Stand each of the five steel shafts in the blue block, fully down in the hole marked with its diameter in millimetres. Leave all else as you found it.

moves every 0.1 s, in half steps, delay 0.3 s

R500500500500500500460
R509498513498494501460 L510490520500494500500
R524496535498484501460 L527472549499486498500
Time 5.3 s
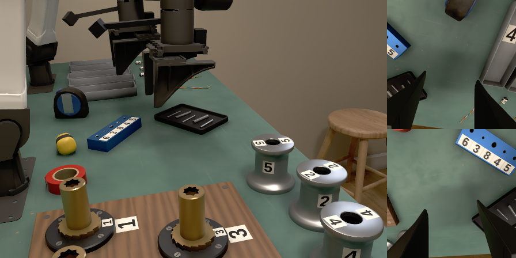C523 R480557417498600500475499597075 L454557473498600501476499597075

R541496556496474502469 L541462574498476496500
R551498567496466502500 L547458586497468495500
R551502568496462502500 L543462588497466495500
R548506566496460502500 L541468587497464495500
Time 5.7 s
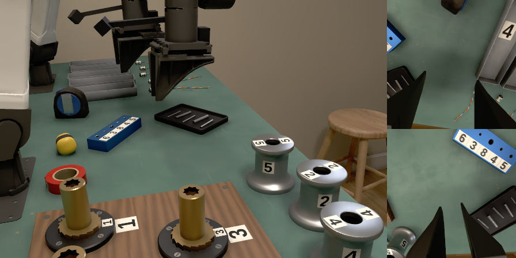C523 R482557421497600500470499595018 L457556478497600501471498596075

R542514562495460504500 L540478585498464496500
R542520562495460504500 L543488588497464499500
R544532563495460503500 L544492585497468499500
R544542563496462502500 L543496579497474499500
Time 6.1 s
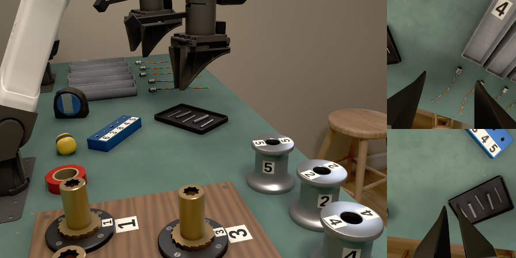C523 R492557434498600499449500586016 L465552495498600500450499587075

R540550554498472501500 L533502557498484501500
R529552537 L515506531499492503500
R519540520
hold
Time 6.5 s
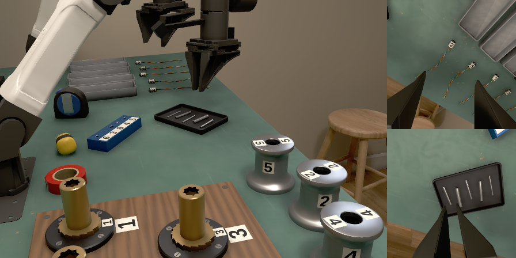C523 R500563446498600498430500572016 L473551510500600499435501576075

L500504500
hold
hold
R496522506495498507500
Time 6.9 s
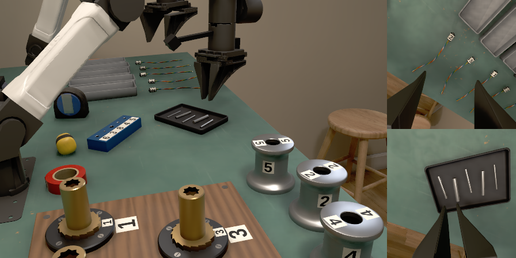C523 R504569450498600498429500570016 L475551513500600499433501574075

R492548515494502514500
R492564515493504517500
R492562502493506517500
R490542494
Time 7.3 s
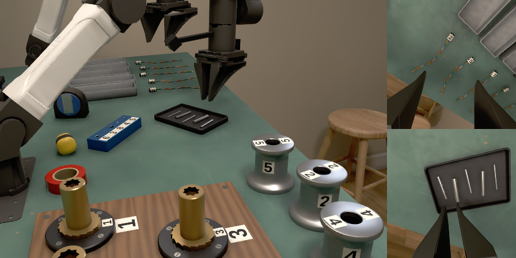C523 R504570451496600497428499570016 L474551513500600499433500574075

R488524495
R491514495
R489514496498502505484
hold
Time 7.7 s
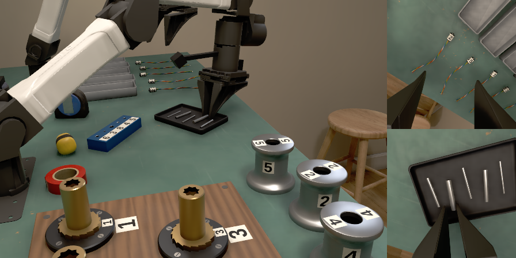C523 R504580452490599495430497571016 L474551513500600499433500574075

hold
hold
R495510498
hold
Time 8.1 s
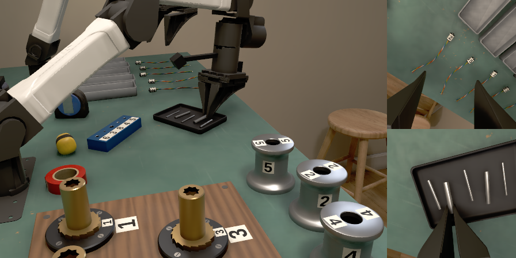C523 R504580452489599494430497572007 L474551513500600499433500574075

hold
R493510499499502503510
hold
R496510497
hold
R497506499
R499496498
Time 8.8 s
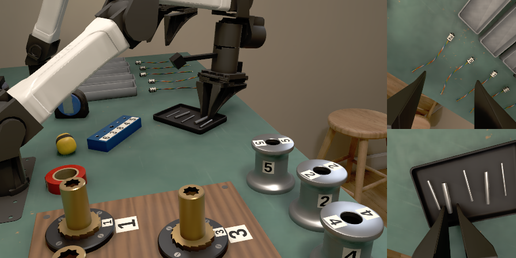C523 R503580452489599494430497572017 L474551513500600499433500574075

R501488497
R504492498499502503500
R497504495
R487514486495502512500
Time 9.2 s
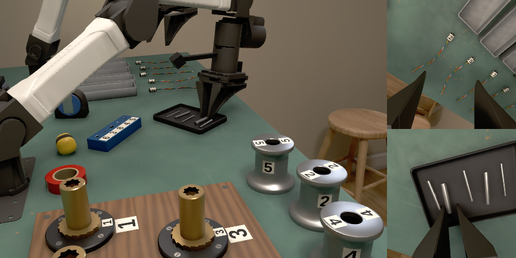C523 R504580451489599494430497572017 L474551513500600499433500574075

R485518483493502512483
hold
hold
hold
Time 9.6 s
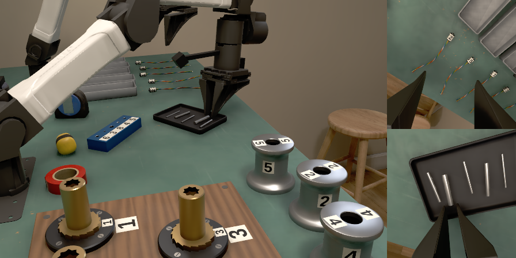C523 R506579453492600496430497572017 L474551513500600499433500574075

hold
hold
R483512484494502510510
R483512484494502510509
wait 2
R488506488
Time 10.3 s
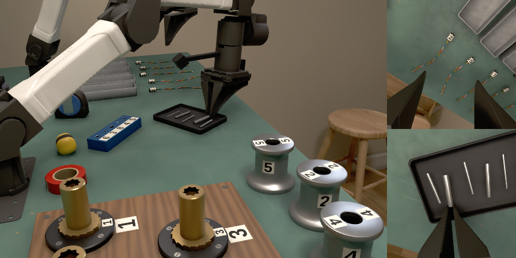C523 R506580453491600496431497572009 L474551513500600499433500574075

R493484490497504504500
R497470490501506502500
R495484489497508504500
R489500487495508507500
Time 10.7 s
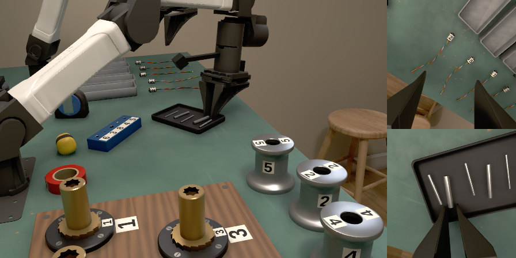C523 R505580452490599496431496572016 L474551513500600499433500574075

R487498486
R487494486496504506500
R487494486496502506484
hold
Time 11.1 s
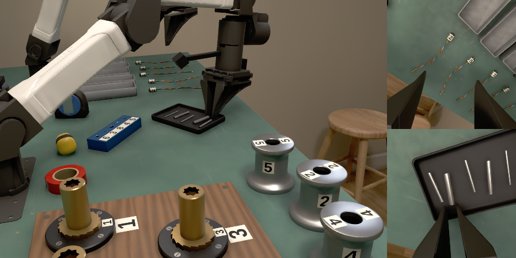C523 R506580452491600497433497574016 L474551513500600499433501574075

R490490489
hold
hold
hold
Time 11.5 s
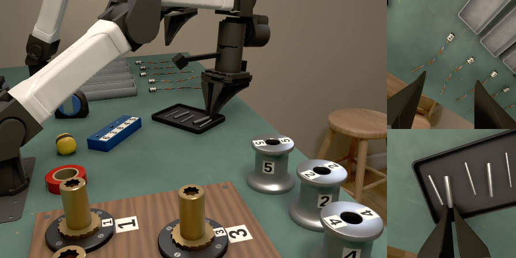C523 R506580452490599496433497574007 L474551513500600499433501574075

R495468489501504502510
R496450487502508499509
R490450485502510499500
R480458481501512502500
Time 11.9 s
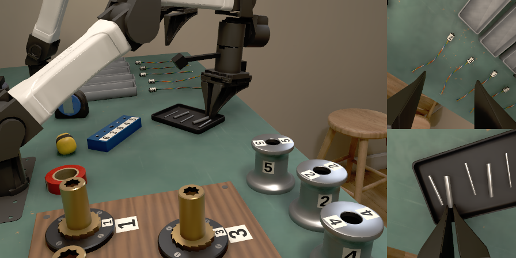C523 R505580452490599496433497574007 L474551513500600499433501574075

R477470480498510505500
hold
R492484493501504502500
R493484495
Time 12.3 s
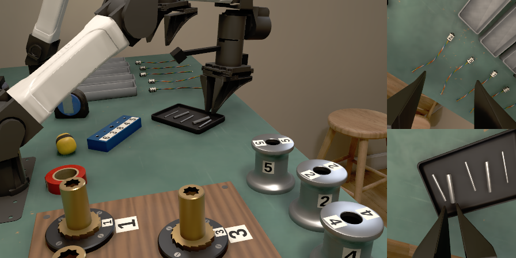C523 R505576450492600497436497577016 L474551513500600499433501574075

hold
hold
R479478502498492501496
R464470509496480502500
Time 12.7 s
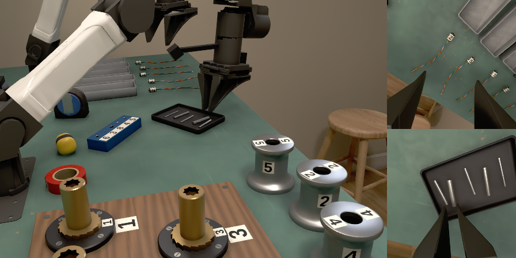C523 R504575449491600497438497578016 L474551513500600499433501574075

R454470511495472503500
R448476512493470504500
R450498507490474507500
R461516502489482510500
R478512495492490506500
